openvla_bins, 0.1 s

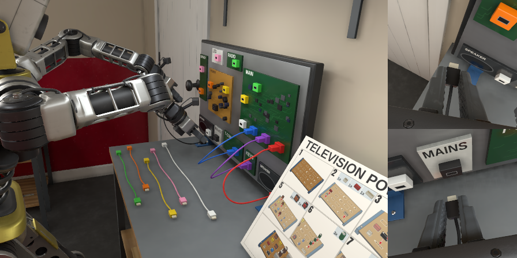R 31 35 1183, 65 59 48, 35 32 -88, 17. L -67 -126 1285, 55 52 65, 61 28 -74, 17. Base. Camera 524, 1 -94 -35

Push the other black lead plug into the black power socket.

128 128 128 128 128 128 0 137 123 116 128 142 133 0 128 128 128
